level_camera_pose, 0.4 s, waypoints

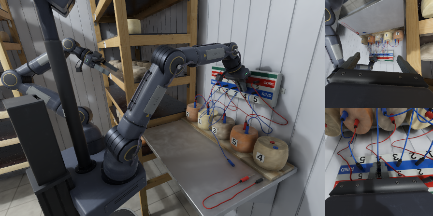R 391 221 797, 52 82 24, -43 0 90, 10. L -269 111 860, 82 57 -5, 6 0 100, 110. Base. Camera 1404, -2 36 93, 100 5 0
R598555449552582524457500590010 L433528465582557495506500600110 B500500500

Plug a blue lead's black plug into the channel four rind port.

R602554451555579526457500590000 L432528465582557495506500600110
